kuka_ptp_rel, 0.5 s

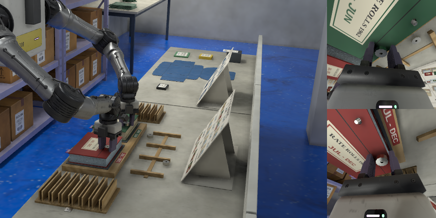R joints 58 16 -100 94 57 -76 10, 402 1 84, 0 0 -100, 97 -25 0, 36. L joints 45 53 -83 107 55 -70 -1, 401 273 86, 0 0 -100, 86 51 0, 36. Torso joints 499. Base. Camera 918 -1672 862, -17 93 -33, 98 20 6

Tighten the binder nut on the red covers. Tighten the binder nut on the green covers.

R: PTP_REL {A1 7.56, A2 -1.97, A3 -10.03, A4 0.15, A5 5.25, A6 7.68, A7 -53.80}
L: PTP_REL {A1 -7.38, A2 -0.89, A3 9.94, A4 0.18, A5 -2.28, A6 -4.29, A7 55.26}
